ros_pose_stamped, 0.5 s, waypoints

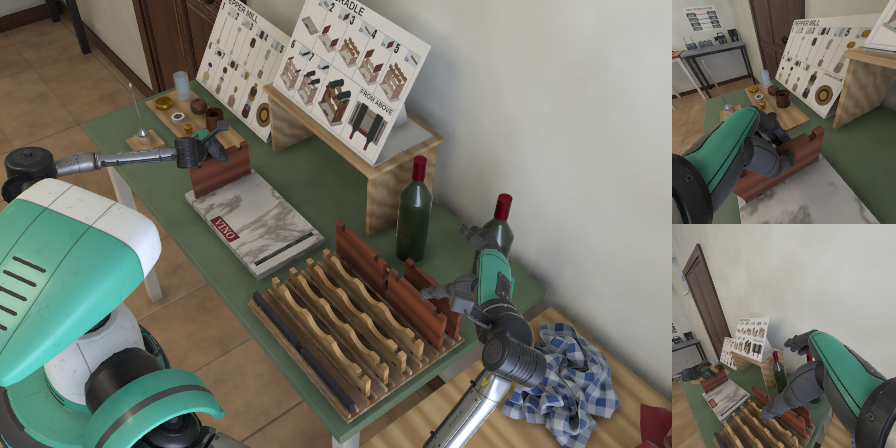R 511 -293 1315, -1 85 -53, 88 26 40, 96, tips 15 -12 123, 21 106 124, 4 106 125, -13 107 122, -28 104 102. L 560 539 960, 54 2 -84, -18 -97 -14, 12, tips 15 -30 124, 20 -58 126, 4 -56 125, -13 -52 122, -28 -54 110. Base. Camera -35 -736 2087, 42 56 -71, 79 -61 0
right_pose: {position: {x: 0.5111, y: -0.2935, z: 1.3147}, orientation: {x: -0.445, y: -0.752, z: -0.417, w: 0.252}}
right_gripper: {position: 0.0960}
right_thumb: {thumb_x: 0.0149, thumb_y: -0.0121, thumb_z: 0.1231}
right_index: {index_x: 0.0211, index_y: 0.1057, index_z: 0.1242}
right_middle: {middle_x: 0.0039, middle_y: 0.1063, middle_z: 0.1253}
right_ring: {ring_x: -0.0125, ring_y: 0.1067, ring_z: 0.1216}
right_little: {little_x: -0.0281, little_y: 0.1044, little_z: 0.1022}
left_pose: {position: {x: 0.5600, y: 0.5394, z: 0.9596}, orientation: {x: -0.953, y: 0.108, z: -0.280, w: 0.043}}
left_gripper: {position: 0.0120}
left_thumb: {thumb_x: 0.0152, thumb_y: -0.0298, thumb_z: 0.1245}
left_index: {index_x: 0.0204, index_y: -0.0579, index_z: 0.1260}
left_middle: {middle_x: 0.0044, middle_y: -0.0558, middle_z: 0.1251}
left_ring: {ring_x: -0.0126, ring_y: -0.0518, ring_z: 0.1217}
left_little: {little_x: -0.0276, little_y: -0.0545, little_z: 0.1095}
base: {forward: 0.0000, left: 0.0000, turn_left: 0.000}

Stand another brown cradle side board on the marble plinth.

right_pose: {position: {x: 0.5111, y: -0.2937, z: 1.3150}, orientation: {x: -0.444, y: -0.752, z: -0.417, w: 0.252}}
right_thumb: {thumb_x: 0.0149, thumb_y: -0.0120, thumb_z: 0.1231}
left_pose: {position: {x: 0.5440, y: 0.5139, z: 1.0187}, orientation: {x: -0.945, y: 0.148, z: -0.291, w: 0.024}}
left_gripper: {position: 0.0251}
left_thumb: {thumb_x: 0.0151, thumb_y: -0.0265, thumb_z: 0.1245}
left_index: {index_x: 0.0204, index_y: -0.0671, index_z: 0.1259}
left_middle: {middle_x: 0.0044, middle_y: -0.0668, middle_z: 0.1251}
left_ring: {ring_x: -0.0126, ring_y: -0.0676, ring_z: 0.1216}
left_little: {little_x: -0.0274, little_y: -0.0689, little_z: 0.1096}
